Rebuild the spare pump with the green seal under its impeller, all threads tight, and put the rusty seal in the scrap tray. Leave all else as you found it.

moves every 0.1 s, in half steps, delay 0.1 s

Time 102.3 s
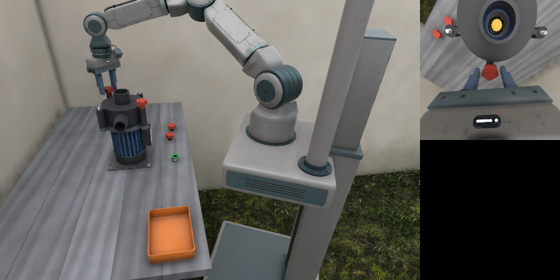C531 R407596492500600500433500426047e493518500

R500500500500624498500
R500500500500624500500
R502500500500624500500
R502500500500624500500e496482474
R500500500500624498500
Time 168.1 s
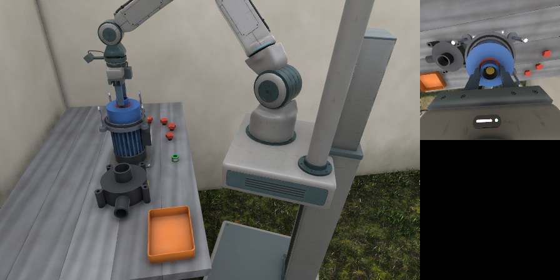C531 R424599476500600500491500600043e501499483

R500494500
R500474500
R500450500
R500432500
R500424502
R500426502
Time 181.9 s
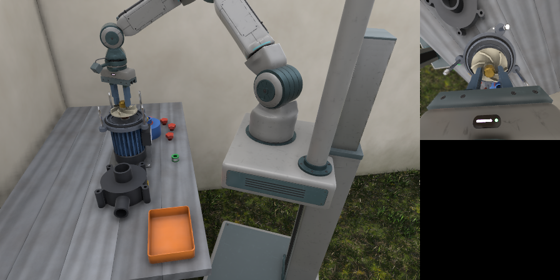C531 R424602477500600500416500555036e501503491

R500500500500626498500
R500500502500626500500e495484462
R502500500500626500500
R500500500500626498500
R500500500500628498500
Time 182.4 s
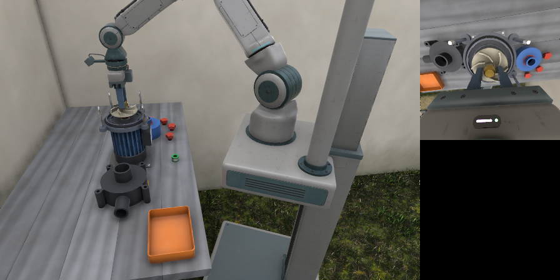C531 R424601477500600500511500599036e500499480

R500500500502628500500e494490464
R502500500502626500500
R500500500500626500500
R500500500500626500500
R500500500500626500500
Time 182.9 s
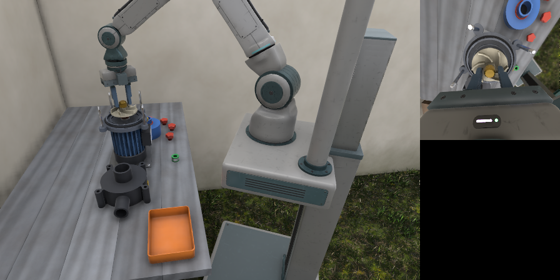C531 R424601477500600500594500535036e498496471

R502500500500626500500
R500500500500626500500
R500500500500626500500e493498471
R500500500500626500500
R502500501500626500500
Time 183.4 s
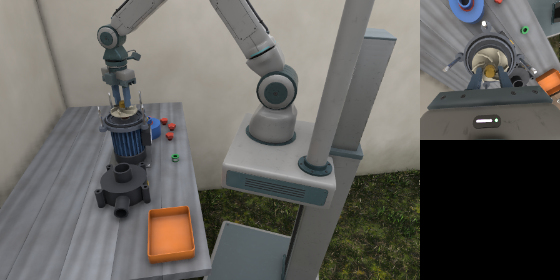C531 R424601476500600500574500433036e496495463

R500500502502596500500
R500500500500548500479
R500500500500514500500
hold
hold
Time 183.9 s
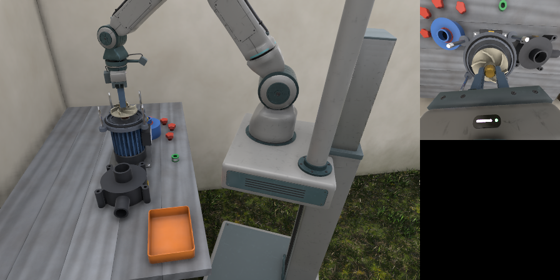C531 R424601476500600500528500404025e495495459

R500500502500498500500
R500500502500468500500
R500500502500420500500
R500500500500384500500e506500536
R500500500500372500500
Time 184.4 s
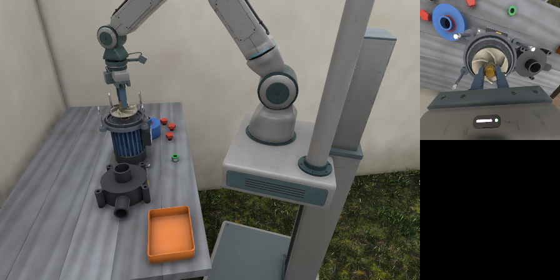C531 R424601476500600500568500426025e496495462

R500500500500370500500
R500498500500370500500
R500498500500370500500
R500498500498370500500
R500498500498370500500e508508543
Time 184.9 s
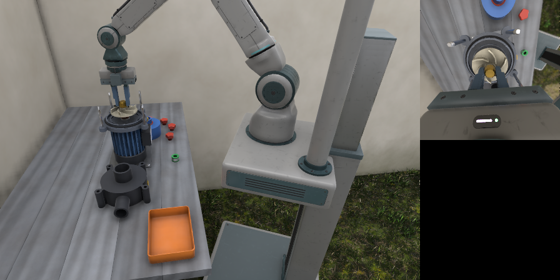C531 R424601477500600500596500529025e498496471

R500498500500370500500
R500498500500370500500
R500498500498370500500
R500498500498372500500e508514543
R500498500498372500500
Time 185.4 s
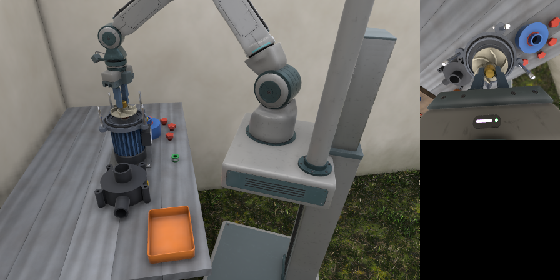C531 R424602477500600500515499599025e499499481

R500498500498370500500
R500498500498370500500
R500498500498370500500e506522546
R500496500499372502500
R500496500498372500500
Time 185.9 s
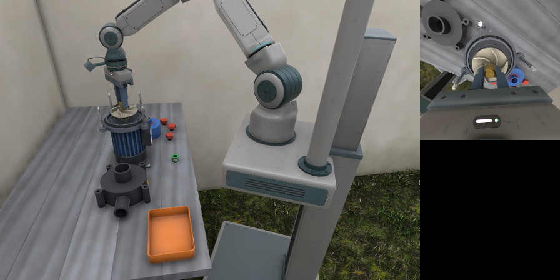C531 R424602476500600500417500556025e501503491

R500496500500370500500e505528546
R498496500500370502500
R498496500500370502500
R498496500499370502500
R498496500499370502500e504538542
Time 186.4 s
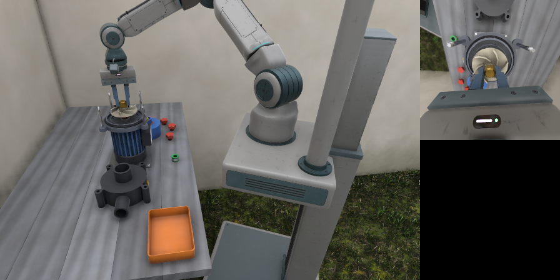C531 R424602476500600500414500449025e502511502

R498496500499370502500
R498496500500372502500
R498496500500372502500e500540537
R498494500499372502500
R498494500499400502500
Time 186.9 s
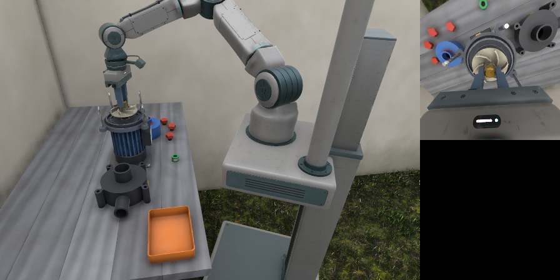C531 R424602476501600500508500400025e502521512

R498494500500448502500
hold
hold
R500500500500500500500
hold
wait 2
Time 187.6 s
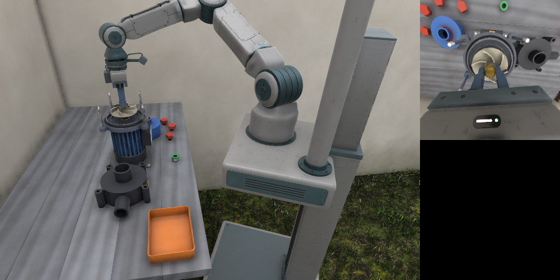C531 R424602476500600500532500405025e502523513

hold
R500500500500500500500
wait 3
R500500500500502500511
hold
hold
R502502500500500500500
R502500500500516500500
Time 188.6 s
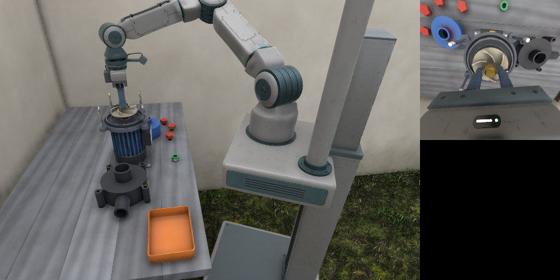C531 R424602477500600500531500405036e502523513

R500498500500560500500
R498496499500600500500
R498496499500618500500e500464471
R500498500500622500500
R500500500500624498500
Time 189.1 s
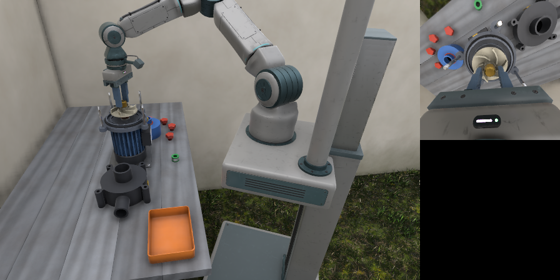C531 R424601477500600500455500411036e502516507

R500500498500624498500
R500500498500622500500e500468465
R502500501500622500500
R502500501500622500500
R500500500500622500500
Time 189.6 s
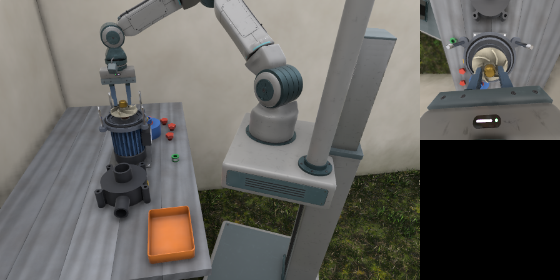C531 R424601477500600500400500496036e502507498

R500500498500622500500
R500500500500622498500e497478462
R500500500500622498500
R500500500500624500500
R500500500500624500500
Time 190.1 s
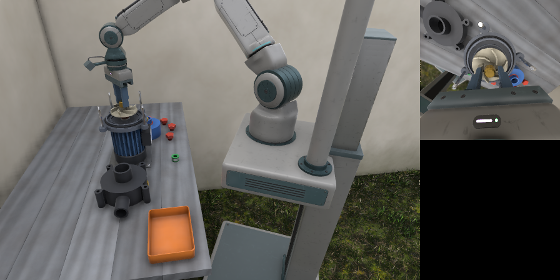C531 R423601477500600500449500586036e501501487

R502500500500622500500e496486466
R500500502500622498500
R500500502500622498500
R500498500500622500500
R502500500502622500500
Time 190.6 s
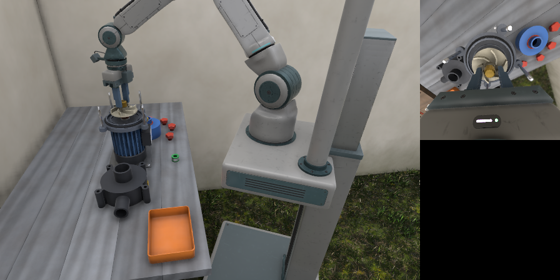C531 R424601477500600500550500586036e499498477

R502500500500622500500
R500500500500622500500e493494471
R500502500500622500500
R500500502500622498500
R500500500500624500500
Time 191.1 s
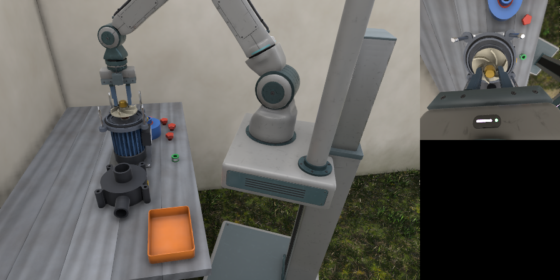C531 R424601477500600500600500498036e498496469

R500500500502624500500
R500500500502622500500
R500500500500622500500e494500473
R500500500500622500500
R502500501500608500500
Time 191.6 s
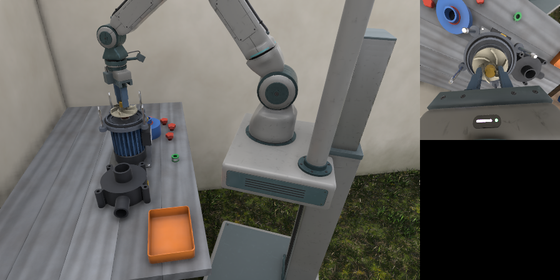C531 R424601477500600500546500411036e496495461

R500500500500566500500
R500500500500526500479
hold
R500500502
hold
R500500502500484500500
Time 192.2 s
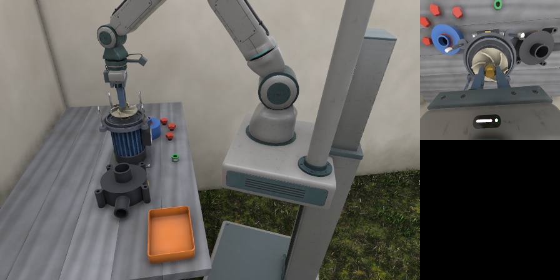C531 R424601476500600500518500402025e495495458

R500500502500442500500
R500500502500400500500
R500500500500380500500
R500500500500376500500e507500537
R500500500500376500500
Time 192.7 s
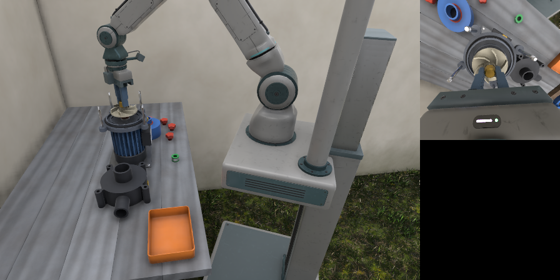C531 R424601477500600500582500443025e497495464

R500500500498376500500
R500500500498376500500
R500500500500376500500
R500498500500376500500
R500498500498376500500e509508541
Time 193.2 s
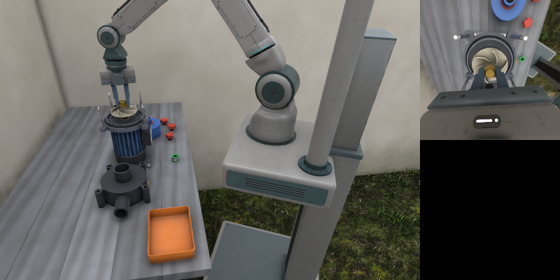C531 R424601477500600500589499546025e498496472

R500498500498376500500
R500498500498376500500
R500498500498376500500
R500498500498376500500
R500498500498376500500e508516543
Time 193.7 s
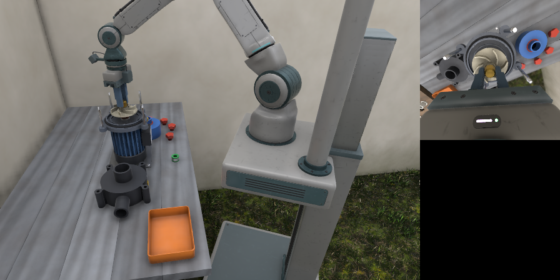C531 R424601477500600500502500600025e500499481

R500498500498376500500
R500498500498376500500
R500498500498376500500
R500498500499376502500e506524546
R500496500499376502500
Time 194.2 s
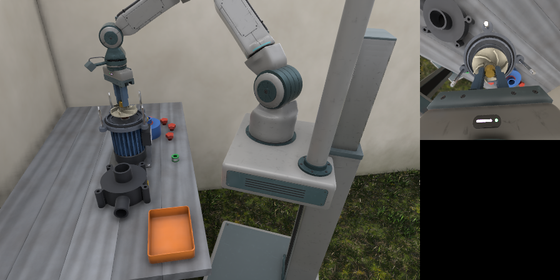C531 R424601476500600500413500549025e501504492

R500496500498376500500
R498496500500376500500
R498496500500376502500e502532545
R498496500500376502500
R498496500499376502500
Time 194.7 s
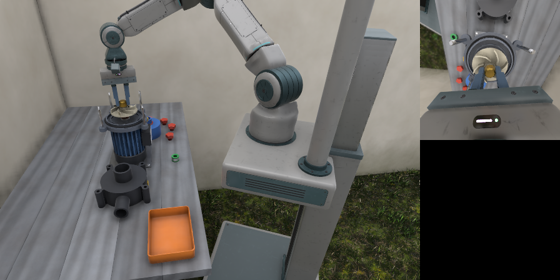C531 R424601476500600500416500446025e502511503

R498496500499376502500
R498496500500376502500e500540537
R498496500500376502500
R498496500499376502500
R498496500499390502500
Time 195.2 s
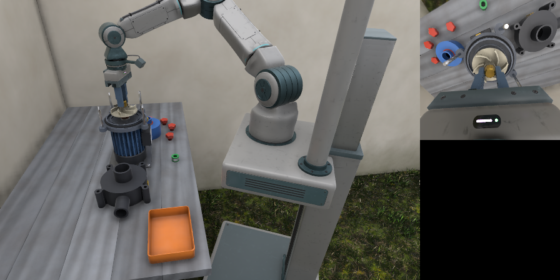C531 R424601476501600500508500400025e502521511

R498496500500434502500
hold
hold
R500500500500500500500
hold
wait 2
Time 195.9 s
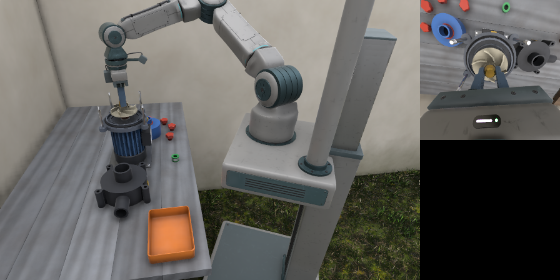C531 R424601476500600500537500407025e502523513

hold
R500500500500500500500
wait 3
R500500500500502500511
hold
hold
R502502500500500500500
R500500498500518500500
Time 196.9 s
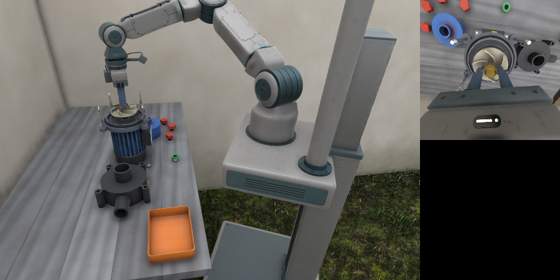C531 R424601477500600500536500407036e502523513

R500498500500562500500
R498496499500602500500
R500496498500622500500e501464471
R500498500500624500500
R500500500500624500500
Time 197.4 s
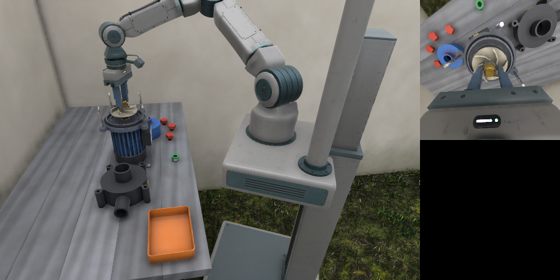C531 R424601477500600500458500409036e502516507

R500500500500624500500
R500500498500624500500
R500500500498624500500e498470466
R500500500500624500500
R502500501500624498500
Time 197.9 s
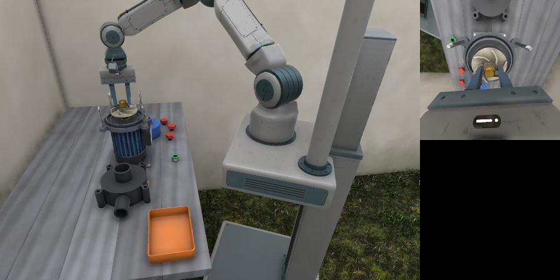C531 R424601477500600500400500494036e502507497

R500500500500624498500
R500500500500624500500
R500500500500624500500e498480464
R502500500500622500500
R500500500500622498500
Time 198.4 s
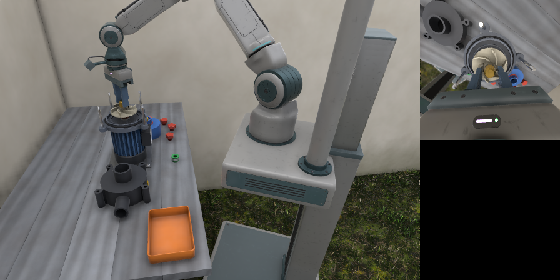C531 R424601477500600500448500585036e501501487

R500500500500624498500
R500500500500624500500
R502500501500624500500
R500500500500624500500e495490468
R500500500500624498500
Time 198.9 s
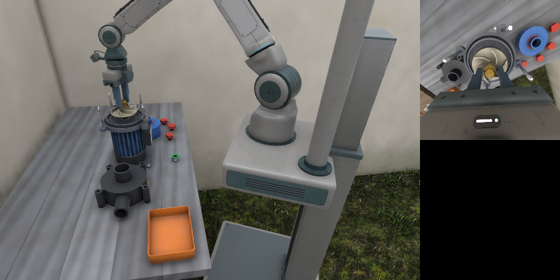C531 R424601477500600500550500587036e499497477

R500500500500624498500
R500500500500624500500
R500500500502624500500
R500500502502624500500
R500500500500624500500e496496472
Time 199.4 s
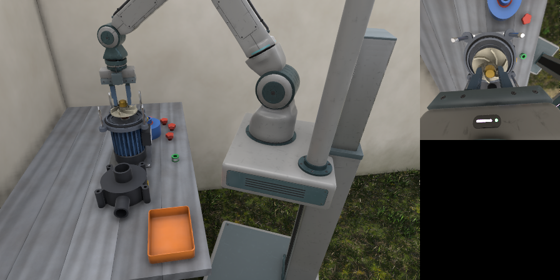C531 R424601477500600500600500497036e497496468

R502500500500622500500
R502500500500622500500
R500500500500624500500
R500500500500624500500
R500500502500606500500
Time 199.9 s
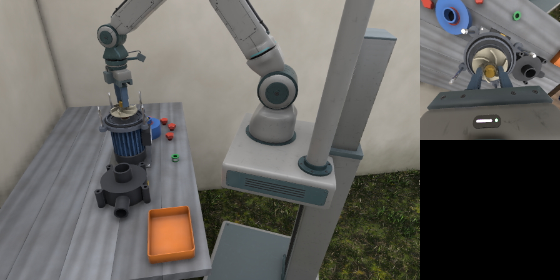C531 R424601477500600500545500410036e496495460

R500500500502562500500
R500500500500522500479
hold
hold
hold
R500500502500482500500
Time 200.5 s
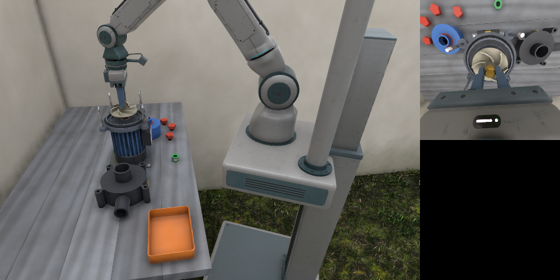C531 R424601476500600500518500402025e495495458

R500500502500438500500e503500524
R500500502500398500500
R500500502500378500500
R500500500500376500500
R500500500500376500500
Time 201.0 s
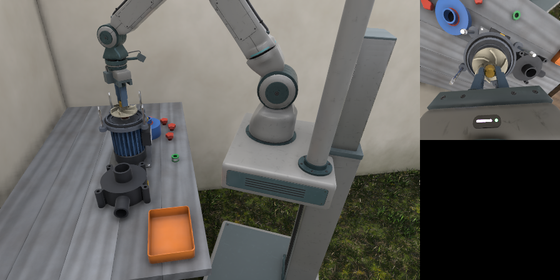C531 R424601476500600500577500436025e497495464

R500500500500376500500
R500500500500376500500e509506537
R500500500500376500500
R500500500500376500500
R500498500500376500500
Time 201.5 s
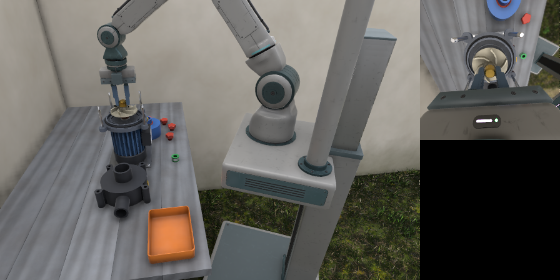C531 R424601477500600500593500538025e498496473

R500498500498376500500
R500498500498376500500
R500498500500376500500e508512543
R500498500500376500500
R500498500498376500500
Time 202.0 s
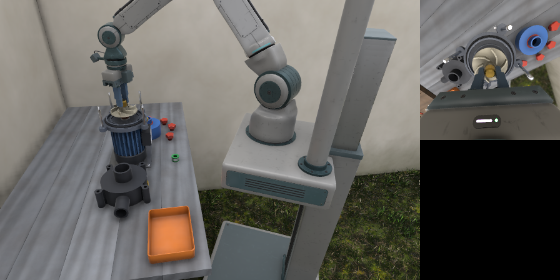C531 R424601477500600501510499599025e500499482

R500498500498376500500
R500498500498376500500
R500498500499376502500
R500498500499376502500e506524546
R500498500500376500500
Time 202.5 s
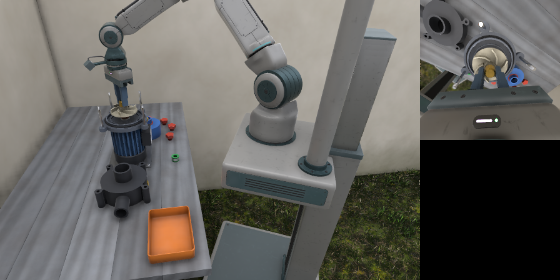C531 R424601476500600500417500556025e501503492

R500496500500376500500
R498496500500376500500
R498496500499376502500e502532545
R498496500499376502500
R498496500499376502500
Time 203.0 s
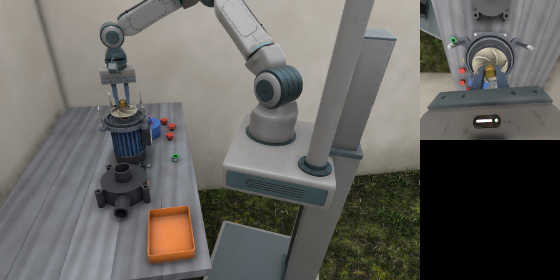C531 R424601476500600500411500454025e502511502

R498496500500376502500e501538539
R498496500500376502500
R498494500499376502500
R498492500499376502500
R498492500500394502500
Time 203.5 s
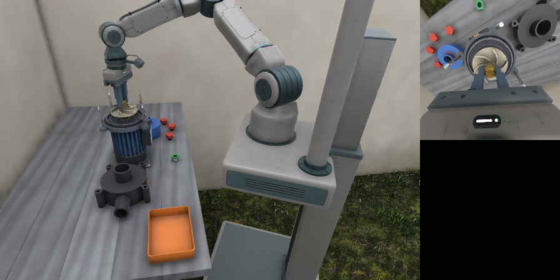C531 R424600476500600500499500400025e502520511

R500494500500438500500e499520515
R501492498
hold
hold
hold
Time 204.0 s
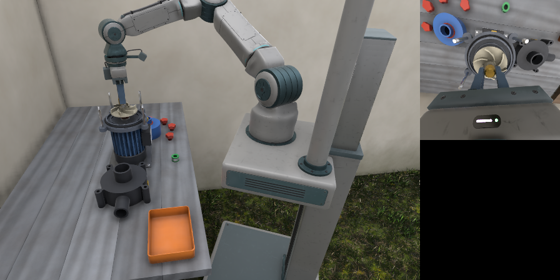C531 R424599477500600500536500407025e502522513

R499482496500508500500
R495464489500518500500
R484456465500540500500
R471466437501564498500
R458480407501590498500e446476426
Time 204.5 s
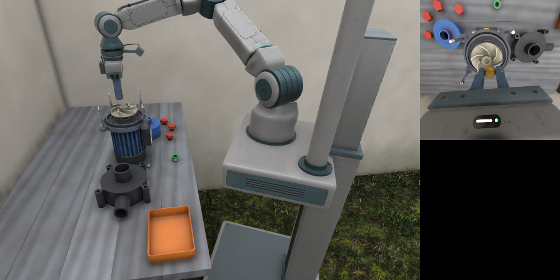C531 R421592470500600500511500401025e499517506

R449492387500608500500e435484414
R445512379500618500500
R446534383500620500500
R453564394500620500500
R461590412500620500500e439532424
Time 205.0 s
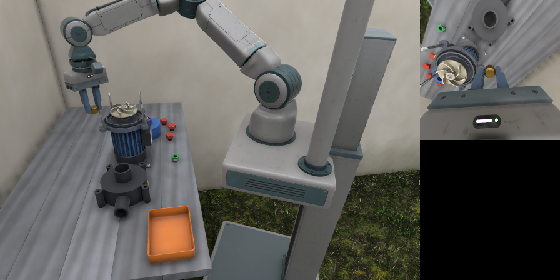C531 R408597442500600500423500436025e482516483

R470610433500622500500e444542435
R476624448500622500500e448546442
R483630463500622502500e455546447
R490632474500620500500
R494630485500614500500
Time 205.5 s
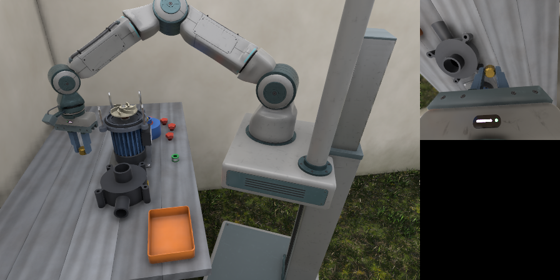C531 R402628429500600500406500535025e469528468

R495620489500606500500
R499600494500590500500
R500580498500572500500
R500560500500546500500
R500546500500526500500
